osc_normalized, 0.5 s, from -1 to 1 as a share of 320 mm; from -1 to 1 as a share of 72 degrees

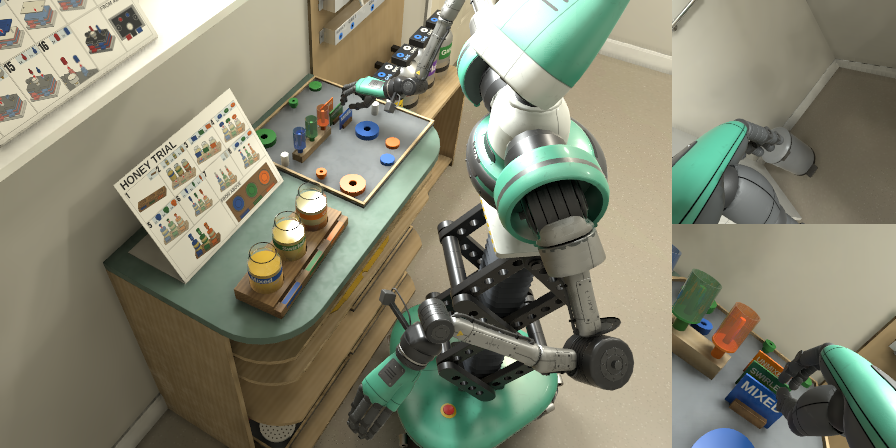R 326 -550 867, 37 -22 -90, 78 -46 43, 10, tips 19 58 116, 21 82 125, 4 83 126, -9 33 68, -20 34 62. L 350 455 970, -1 1 -100, -82 -57 0, 96, tips 15 12 123, 21 -106 124, 4 -106 125, -12 -107 122, -28 -104 102. Base. Camera 448 1001 2083, -3 -67 -74, -100 5 -1

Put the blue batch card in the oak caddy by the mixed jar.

[0.006, -0.009, -0.071, 0.000, 0.000, 0.000, 0.79, 0.000, 0.000, 0.000, 0.000, 0.000, 0.000, 0.000, 0.000, 0.000, 0.000, 0.000, 0.000, 0.000, 0.000, 0.000, 0.000, 0.000, 0.000, 0.000, 0.000, 0.000, -1.00, 0.000, 0.000, 0.000, 0.000, 0.000, 0.000, 0.000, 0.000, 0.000, 0.000, 0.000, 0.000, 0.000, 0.000, 0.000, 0.000, 0.000, 0.000]
